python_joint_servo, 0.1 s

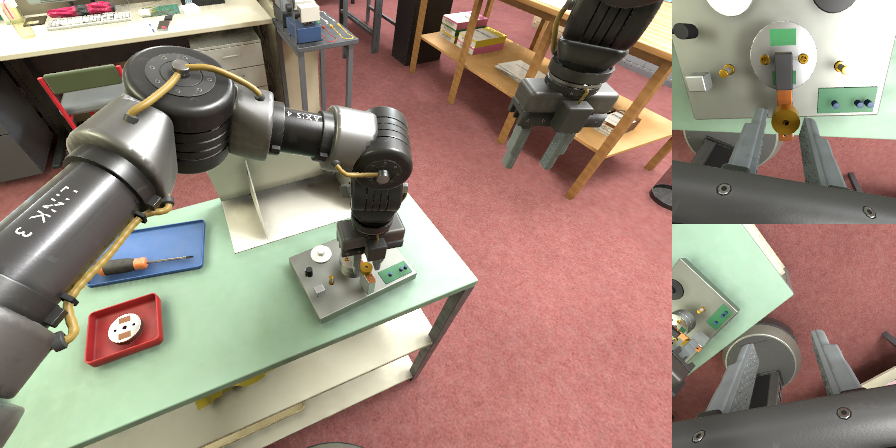R joints 129 29 -128 93 -71 33 -31, 556 -290 322, 0 0 -100, 0 -100 0, 50. L joints 95 -8 -109 81 -71 8 14, 492 -45 106, 0 0 -100, 25 -97 0, 31. Torso joints 714. Base. Camera 128 2 647, 65 2 -76, 3 -100 0
right.servo_j([2.256, 0.500, -2.239, 1.627, -1.240, 0.573, -0.548])
right.gripper.move(0.050)
left.servo_j([1.659, -0.148, -1.907, 1.413, -1.235, 0.140, 0.253])
left.gripper.move(0.031)
torso.move(0.714)
base.move(0.000, 0.000, 0.000)

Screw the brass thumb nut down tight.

right.servo_j([2.254, 0.500, -2.240, 1.627, -1.239, 0.571, -0.548])
left.servo_j([1.660, -0.151, -1.913, 1.409, -1.232, 0.142, 0.760])
torso.move(0.715)
